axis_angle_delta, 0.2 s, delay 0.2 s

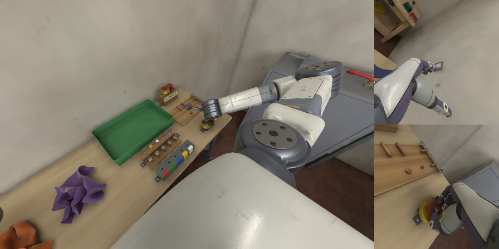R 332 -473 54, -1 0 -100, 44 -90 0, 11, tips 18 29 106, 17 67 107, 6 43 74, -10 40 66, -22 40 59. L 468 480 592, 98 19 9, 16 -94 29, 96, tips 15 12 123, 21 -106 124, 4 -106 125, -13 -107 122, -28 -104 102. Base. Head -47 51. Camera 102 -57 594, 43 -47 -77, -73 -68 0

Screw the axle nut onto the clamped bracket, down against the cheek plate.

right position: 0.2 0.0 0.1; rotation: 0.00 0.00 1.00 49.7; gripper: 1.0; thumb: -0.1 0.0 0.0; index: 0.0 -0.3 0.0; middle: 0.0 0.0 0.0; ring: 0.0 0.0 -0.1; little: 0.0 0.0 0.0
left position: 0.0 0.1 0.0
base: 0.0 0.0 0.0
